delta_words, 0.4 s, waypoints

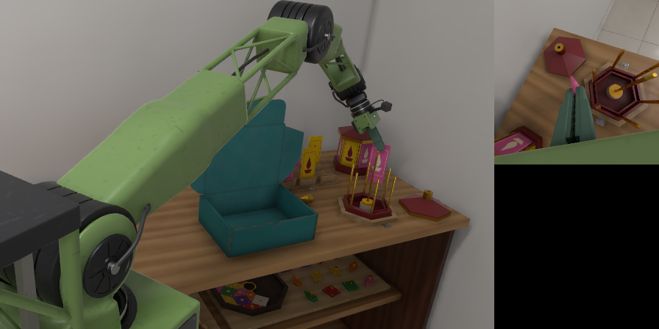R 473 508 1399, 55 79 -26, -43 0 -90, 2. Base. Camera 681, 4 39 92, 100 -9 0

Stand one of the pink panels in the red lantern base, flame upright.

R right 2 down 15 near 28 cw 7 close 2 B500500500
